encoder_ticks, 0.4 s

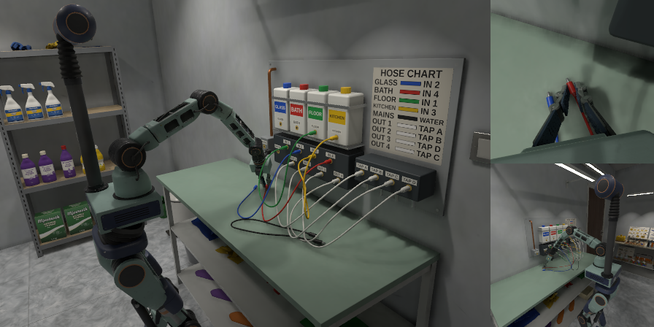R joints -5 62 2 78 46 20 -73, 724 148 30, 40 32 -86, 61 -79 -1, 16. Torso joints 399. Base. Camera -203 -1215 700, 48 82 -32, 85 -53 -6
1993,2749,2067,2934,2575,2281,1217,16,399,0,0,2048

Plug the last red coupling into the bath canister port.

1996,2769,2072,2921,2574,2275,1213,15,399,0,0,2048
